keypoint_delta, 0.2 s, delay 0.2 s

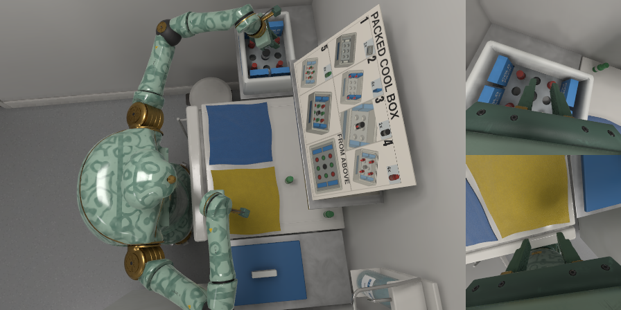R -48 1126 46, 0 100 0, 5 0 -100, 50. L 155 1096 660, 57 81 11, 19 0 -98, 28. Base. Camera 1277, 0 98 21, 100 0 0

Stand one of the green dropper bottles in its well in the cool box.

R500500500500500500500500500 L470501422503498481509497497 B500500500
